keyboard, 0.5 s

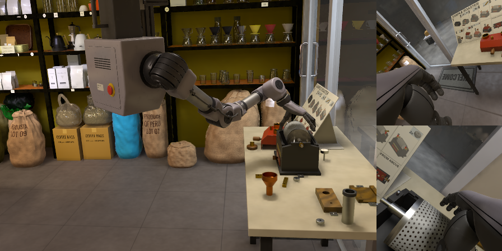R 466 497 1616, 1 100 0, 99 -1 -11, 96, tips 15 -23 117, 27 115 119, 5 116 120, -17 116 116, -42 110 98. L -109 316 2003, 0 100 -1, -78 -1 -62, 40, tips 15 -19 124, 23 -74 125, 5 -75 126, -13 -75 122, -34 -75 109. Base. Camera 662, -1 27 96, 100 5 0

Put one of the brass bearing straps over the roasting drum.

R> a2 r40 s16 q1 x1 L> x1
